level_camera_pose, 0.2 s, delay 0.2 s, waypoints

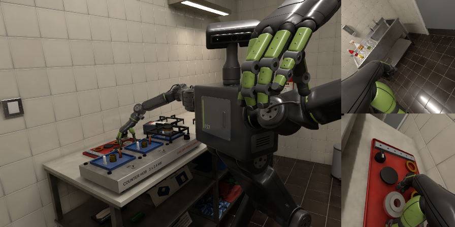R -303 462 1352, 1 100 0, -92 1 -39, 71, tips 15 4 125, 24 90 126, 7 89 125, -10 40 66, -21 39 60. L 146 48 312, 0 100 0, 89 0 46, 96, tips 15 12 123, 21 -106 124, 4 -106 125, -13 -107 122, -28 -104 102. Base. Camera 1350, -1 21 98, 100 6 0
R424616588501600500408501461071t500500500i500500500m500500500r500500500l500500500 L536512328500600500589500546096t500500500i500500500m500500500r500500500l500500500 B500500500

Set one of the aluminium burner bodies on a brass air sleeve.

R424616588500600500408500461062t500504500i500497500m500495500
